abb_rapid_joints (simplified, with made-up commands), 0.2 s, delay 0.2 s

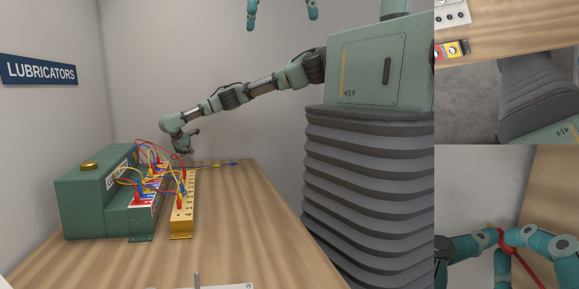R joints 58 58 -75 46 86 -114 -18, 364 -733 63, -48 -52 -71, 48 52 -71, 11, tips 0 -17 146, 11 -1 143, -13 2 145. L joints 130 9 -85 85 -97 129 -54, 383 -22 518, 0 0 -100, 0 -100 0, 142, tips 0 82 147, 71 -41 147, -71 -41 147. Torso joints 473. Base. Camera 713 440 384, -39 -89 -23, -91 40 -3
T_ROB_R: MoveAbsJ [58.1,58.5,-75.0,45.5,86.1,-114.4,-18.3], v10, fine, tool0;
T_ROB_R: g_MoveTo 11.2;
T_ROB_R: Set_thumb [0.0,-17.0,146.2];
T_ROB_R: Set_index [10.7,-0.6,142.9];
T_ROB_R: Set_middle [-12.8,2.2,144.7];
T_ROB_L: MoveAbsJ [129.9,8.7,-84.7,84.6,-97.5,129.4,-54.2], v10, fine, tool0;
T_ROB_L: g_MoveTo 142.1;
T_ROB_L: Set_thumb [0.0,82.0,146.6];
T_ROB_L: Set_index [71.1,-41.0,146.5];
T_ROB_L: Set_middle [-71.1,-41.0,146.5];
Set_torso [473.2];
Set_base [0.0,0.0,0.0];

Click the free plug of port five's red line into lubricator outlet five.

T_ROB_R: MoveAbsJ [68.2,62.5,-73.2,55.1,106.0,-131.5,-2.2], v300, fine, tool0;
T_ROB_R: g_MoveTo 0.0;
T_ROB_R: Set_thumb [0.0,-14.2,145.1];
T_ROB_R: Set_index [-6.4,-2.0,134.4];
T_ROB_R: Set_middle [5.2,-2.5,134.7];
T_ROB_L: MoveAbsJ [129.9,8.8,-84.6,84.7,-97.5,129.4,-54.1], v10, fine, tool0;
Set_base [-0.1,0.0,0.0];
